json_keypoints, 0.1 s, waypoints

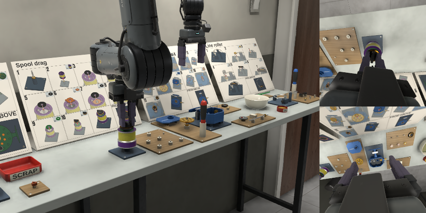R 379 -320 1033, 0 0 -100, 0 -100 0, 94. L 256 84 902, 0 0 -100, 28 96 0, 20. Camera -637 734 1254, 72 -64 -27, -66 -75 0
{"right": {"points": [379.2, -320.1, 1152.8, 379.1, -263.1, 1032.8, 379.1, -377.1, 1032.8]}, "left": {"points": [256.7, 84.1, 1021.6, 261.9, 102.8, 901.5, 250.8, 64.8, 901.7]}}

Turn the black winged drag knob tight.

{"right": {"points": [379.4, -320.1, 1153.0, 379.3, -263.1, 1033.0, 379.3, -377.1, 1033.0]}, "left": {"points": [256.7, 84.7, 1021.5, 266.0, 115.8, 901.4, 246.8, 52.9, 901.6]}}
